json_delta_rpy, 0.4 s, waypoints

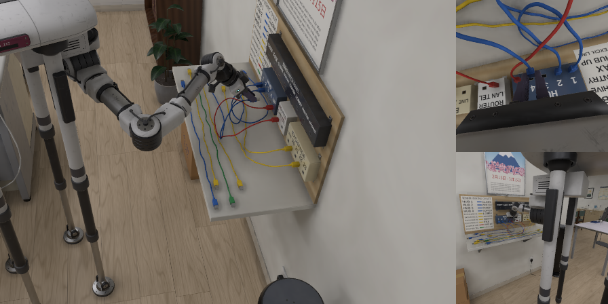R 762 -285 926, 65 -28 -71, 40 92 0, 14. Base. Camera -211 -1331 1988, 47 55 -69, 81 -58 8

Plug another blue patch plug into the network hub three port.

{"arm": {"position": {"x": 31.0, "y": 12.0, "z": -8.3}, "rotation": {"roll": -0.1, "pitch": -0.1, "yaw": 0.6}, "grip": 0.00}}
